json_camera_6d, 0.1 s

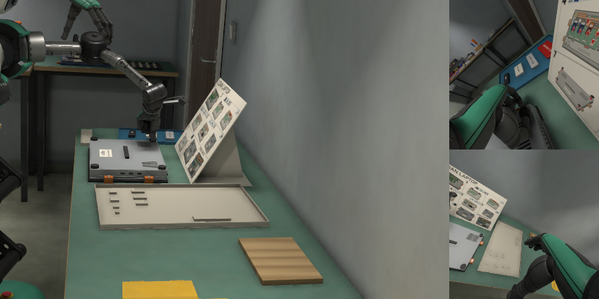R -364 -296 1713, -8 96 27, 99 10 -4, 96, tips 15 -12 123, 21 106 124, 4 106 125, -13 107 122, -28 104 102. L -255 -27 2277, -9 96 27, 22 29 -93, 10, tips 17 -29 107, 18 -64 108, 6 -45 62, -10 -43 56, -22 -42 51. Base. Camera 658, 8 -96 -27
{"right": {"position": [-0.364, -0.296, 1.713], "rotation": [0.064, -0.269, 0.961, 0.995, 0.095, -0.039], "gripper": 0.096, "thumb": [0.015, -0.012, 0.123], "index": [0.021, 0.106, 0.124], "middle": [0.004, 0.106, 0.125], "ring": [-0.013, 0.107, 0.122], "little": [-0.028, 0.104, 0.102]}, "left": {"position": [-0.255, -0.027, 2.277], "rotation": [0.973, 0.022, 0.231, 0.216, 0.285, -0.934], "gripper": 0.010, "thumb": [0.017, -0.029, 0.107], "index": [0.018, -0.064, 0.108], "middle": [0.006, -0.045, 0.062], "ring": [-0.010, -0.043, 0.056], "little": [-0.022, -0.042, 0.051]}, "base": [0.000, 0.000, 0.000]}

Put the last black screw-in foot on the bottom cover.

{"right": {"position": [-0.363, -0.296, 1.713], "rotation": [0.064, -0.268, 0.961, 0.995, 0.095, -0.039], "gripper": 0.096, "thumb": [0.015, -0.012, 0.123], "index": [0.021, 0.106, 0.124], "middle": [0.004, 0.106, 0.125], "ring": [-0.013, 0.107, 0.122], "little": [-0.028, 0.104, 0.102]}, "left": {"position": [-0.254, -0.026, 2.279], "rotation": [0.964, 0.150, -0.217, -0.250, 0.247, -0.936], "gripper": 0.000, "thumb": [0.018, -0.037, 0.103], "index": [0.020, -0.052, 0.102], "middle": [0.006, -0.045, 0.063], "ring": [-0.011, -0.042, 0.056], "little": [-0.021, -0.042, 0.051]}, "base": [0.000, 0.000, 0.000]}
